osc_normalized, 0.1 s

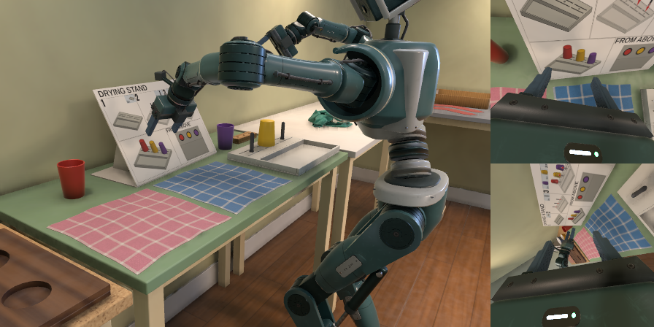R 450 -21 346, 49 64 -59, -44 -41 -80, 75. L 554 337 159, 61 -11 -79, -23 -97 -4, 76. Base. Camera -258 1165 436, 51 -80 -31, -84 -54 3

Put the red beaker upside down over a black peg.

[0.000, 0.000, 0.000, 0.000, 0.000, 0.000, -0.36, 0.025, 0.146, -0.001, -0.002, -0.020, 0.029, -0.37, 0.000, 0.000, 0.000]
